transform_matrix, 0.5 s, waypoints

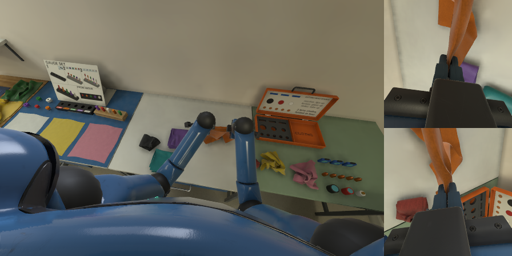R 536 -139 1003, 43 0 -90, 90 -1 43, 6. L 536 12 1003, 43 0 -90, -90 0 -43, 7. Base. Head 10 58. Camera 98 12 1688, 52 9 -85, 17 -98 0
right matrix: 0.007 0.901 0.433 0.536 1.000 -0.006 -0.003 -0.139 0.000 0.433 -0.901 1.003; gripper: 0.006
left matrix: 0.000 -0.903 0.430 0.536 -1.000 -0.001 -0.004 0.012 0.004 -0.430 -0.903 1.003; gripper: 0.007
base: 0.000 0.000 0.000
head: 0.174 1.013

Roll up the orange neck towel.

right matrix: 0.006 0.906 0.423 0.532 1.000 -0.005 -0.003 -0.139 0.000 0.423 -0.906 0.999; gripper: 0.005
left matrix: -0.001 -0.907 0.420 0.532 -1.000 -0.001 -0.004 0.011 0.005 -0.420 -0.907 0.999; gripper: 0.005
head: 0.176 1.013
